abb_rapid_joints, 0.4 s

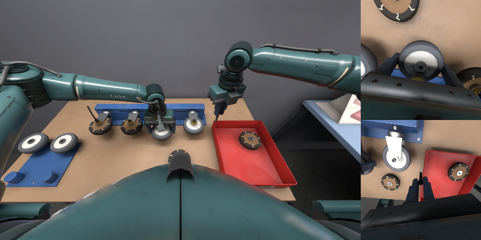R joints 94 41 -93 107 93 -89 -134, 438 -153 201, 0 0 -100, 33 -94 0, 12. L joints 90 27 -110 100 -94 70 74, 433 86 80, 0 0 -100, -1 100 0, 99. Torso joints 442. Base. Head 0 50. Camera 107 0 546, 64 0 -77, 0 -100 0
T_ROB_R: MoveAbsJ [94.1,41.1,-92.8,106.9,92.9,-89.1,-133.8], vmax, fine, tool0;
T_ROB_R: g_MoveTo 11.9;
T_ROB_L: MoveAbsJ [89.8,27.0,-109.7,100.2,-93.9,70.3,74.4], vmax, fine, tool0;
T_ROB_L: g_MoveTo 99.1;
Set_torso [442.1];
Set_base [0.0,0.0,0.0];
Set_head [0.1,49.9];

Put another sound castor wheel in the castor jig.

T_ROB_R: g_MoveTo 0.1;
T_ROB_L: MoveAbsJ [89.9,26.8,-109.4,99.1,-93.5,70.5,73.4], vmax, fine, tool0;
T_ROB_L: g_MoveTo 86.0;
Set_base [-0.1,0.0,0.0];
Set_head [0.2,49.9];
